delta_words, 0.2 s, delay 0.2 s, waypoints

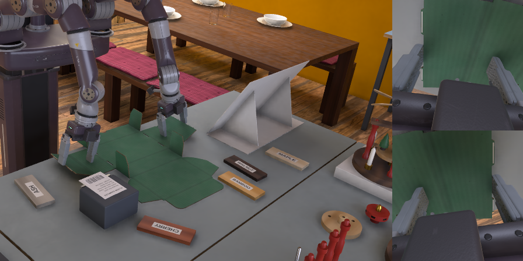R -282 815 1325, -17 97 -17, -68 -24 -69, 94. L 11 814 1626, 16 97 18, -67 24 -70, 94. Base. Camera 845, 5 45 89, 99 -12 0

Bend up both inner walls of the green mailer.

R right 4 up 4 away 4 tipnear 3 tipleft 3 close 1 L left 2 up 4 near 2 tipaway 3 tipright 3 B500500500
